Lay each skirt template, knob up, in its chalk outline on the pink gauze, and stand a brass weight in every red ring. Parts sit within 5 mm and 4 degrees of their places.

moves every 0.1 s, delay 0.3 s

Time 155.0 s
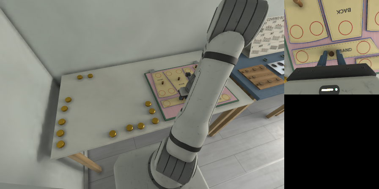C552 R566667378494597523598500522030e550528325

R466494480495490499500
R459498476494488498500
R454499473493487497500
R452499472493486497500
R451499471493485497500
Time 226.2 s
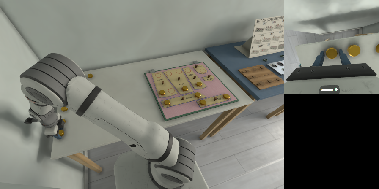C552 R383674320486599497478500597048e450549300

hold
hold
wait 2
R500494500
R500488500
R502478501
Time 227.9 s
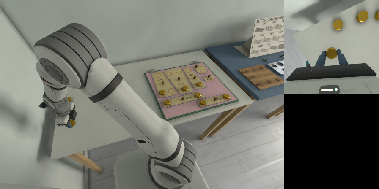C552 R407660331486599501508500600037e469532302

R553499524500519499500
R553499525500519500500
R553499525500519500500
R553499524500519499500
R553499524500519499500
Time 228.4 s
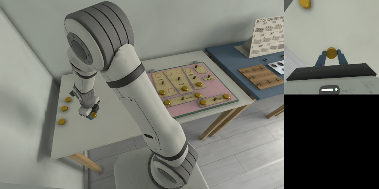C552 R434660343487599505540501592037e482526307

R553500524500519499500
R554500525501519500500
R553500525501519499500
R553499525500519499500
R553499525500519499500
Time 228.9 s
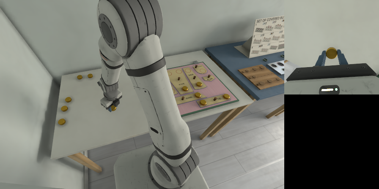C552 R461660355489599509568501573037e495523312

R553499525500519500500
R553499525501518500500
R553500525501518499500
R554500525500519499500
R554500526500519499500
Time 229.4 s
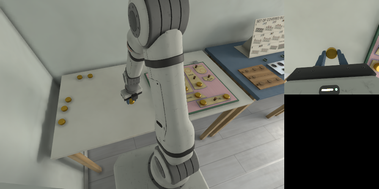C552 R487660367492599512588501548037e508522317

R554499526500519499500
R553499525500519499500
R553500525500519499500
R553500526500519500500
R554500526500519500500
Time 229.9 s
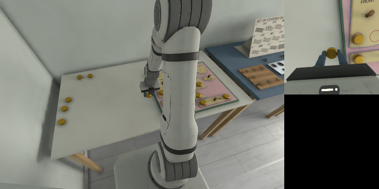C552 R514660379497599513599501516037e520524323

R553500525500519499500
R548501523501517499500
R542504520501515499500
R532507515500511499500
R523510511500508499500
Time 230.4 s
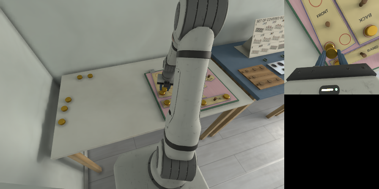C552 R540660391502599513599501484037e532528330

R513511507500505500500
R507511504
R503508501500501500500
R501505500
hold
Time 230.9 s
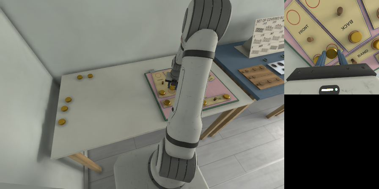C552 R551665397504599513596500471037e538533336

hold
R499499500
hold
hold
R499502500
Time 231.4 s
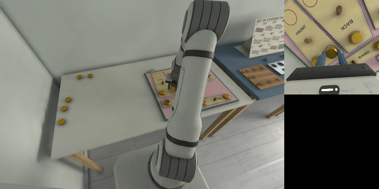C552 R551666397504599513596500471037e538534336

R499506499
R499508499
R499507499
R500504500
R500503500500500500513
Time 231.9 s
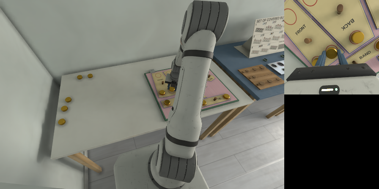C552 R551668396504599513596500471037e538535338

R500502500
hold
hold
hold
hold
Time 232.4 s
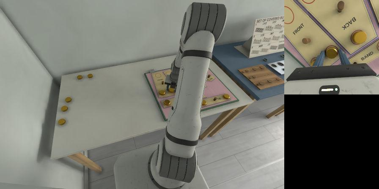C552 R551670397504599513596500471050e538536339

R500494500
R500487500
R498481499500499500500
R493480497500498500504
R483483494499494500500
R472488491499490499500
R461493487499486499500
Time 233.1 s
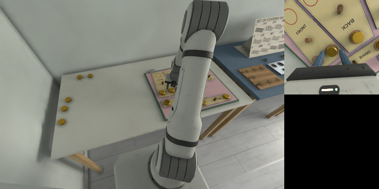C552 R550665396504599513596500472050e537532335

R452497483498484500500
R446499481498481500500
R443500480498480500500
R441500480498480500500
R441499480498480500500
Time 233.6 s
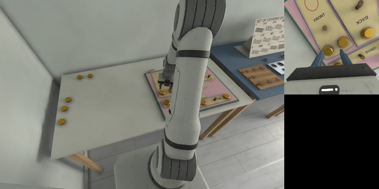C552 R532660390502599512600499492054e527527329

R441500480498480500500
R441500479498479500500
R441500479498479501500
R441500480499479501500
R441500480499480501500
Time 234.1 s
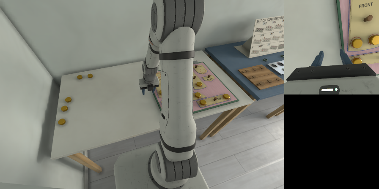C552 R503661380500600509596498527054e512525325

R441500480499480501500
R441500480498480501500
R441500480499479502500
R441500480499479502500
R441500480499479502500
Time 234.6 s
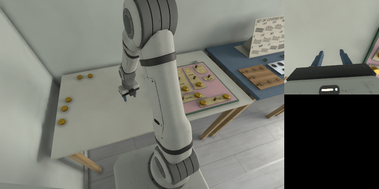C552 R473661370497600506580499560054e498526320

R440500480499480501500
R440500480499480501500
R441500480500480502500
R442500480500479503500
R441500480500479503500
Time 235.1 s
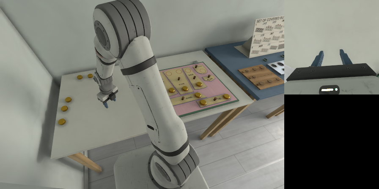C552 R444661360494600503554501584054e483530316

R441500480500480502500
R441500480500480502500
R441501480500480502500
R441501480500480503500
R442501481500480503500
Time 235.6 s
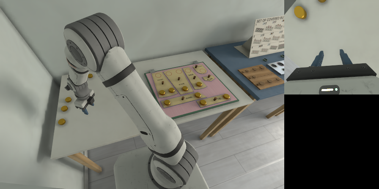C552 R414661350491600501521501598054e469536312

R449502483501482503500
R457503485501485502500
R468505489501489502500
R478505492500492501500
R488504496500495501500
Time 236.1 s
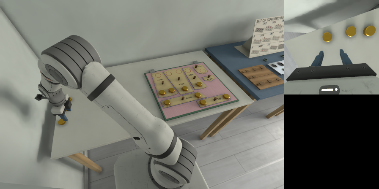C552 R386661340488599498488501599054e456546308

R494502498
hold
R499500500
hold
hold
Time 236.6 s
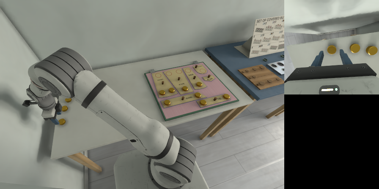C552 R378663337487599497477500597054e452550307

hold
R501509500
R501518500
R501523500
R501521501500500500494
R501515500
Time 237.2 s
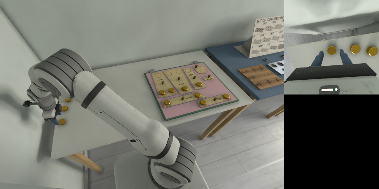C552 R378666337487599497477500597054e451552308

R500509500
hold
hold
R500500500
R500500500500500500486
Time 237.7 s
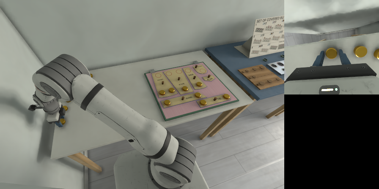C552 R378673338487599497477500597048e449556309

hold
R500500500
hold
hold
R500500500500500500496
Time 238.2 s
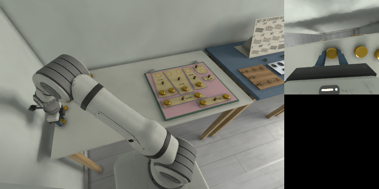C552 R378673338487599497477500597037e449556309

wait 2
R500494500
R501487500
R503478501
R506473504500502500500
R514474509500504500500
R524479514500506500500
R535486520500509500500
R542490524500511500500
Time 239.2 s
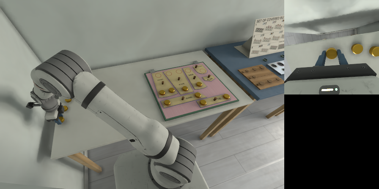C552 R380665338487599497479500598037e454549308

R548495527500512500500
R550498529500513500500
R552499530500513499500
R552499529500513499500
R552499529500513500500
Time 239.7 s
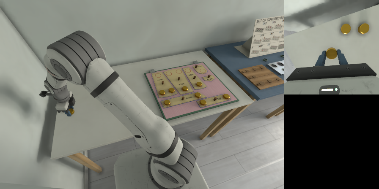C552 R399660350486599499496500600037e466540313

R551499529500514500500
R551500529500514499500
R551499530501513499500
R552499529501513499500
R552499529500513500500
